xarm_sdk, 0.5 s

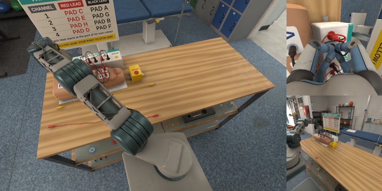R 752 390 945, 54 0 -84, 59 -71 38, 7, tips 0 -12 152, 17 0 155, 0 15 155, -8 0 151. Base. Head -18 56. Camera 7 141 1525, 53 -17 -83, -31 -95 0
arm.set_servo_cartesian([751.9, 390.1, 944.9, 155.7, -22.3, 49.4])
arm.set_gripper_position(39)
arm.move_thumb(0.0, -11.5, 152.4)
arm.move_index(16.6, 0.0, 155.4)
arm.move_middle(0.0, 14.9, 154.9)
arm.move_ring(-7.5, 0.0, 151.2)
base.move(0.0, 0.0, 0.0)
head.move(-18.1, 55.8)

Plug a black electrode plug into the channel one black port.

arm.set_servo_cartesian([752.9, 389.9, 945.4, 155.9, -22.0, 49.3])
arm.set_gripper_position(0)
arm.move_thumb(0.0, -13.8, 153.4)
arm.move_index(7.8, 0.0, 150.6)
arm.move_middle(0.0, 8.4, 150.3)
arm.move_ring(-8.5, 0.0, 150.9)
head.move(-18.0, 55.8)
